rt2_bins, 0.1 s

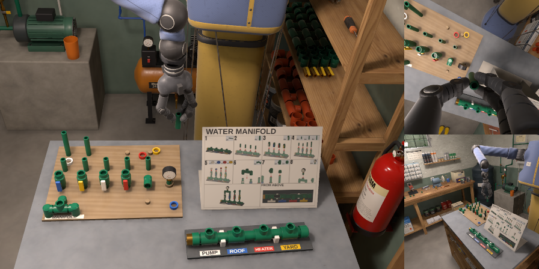R 633 -173 1140, -2 5 -100, -48 87 6, 8, tips 0 -15 176, 15 15 177, -15 15 178. Base. Camera 1747 -44 2092, -73 -3 -68, -8 100 5

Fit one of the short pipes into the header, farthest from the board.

0 137 135 129 128 128 128 255 128 128 128 128 128 128 128 128 128 128 128 128
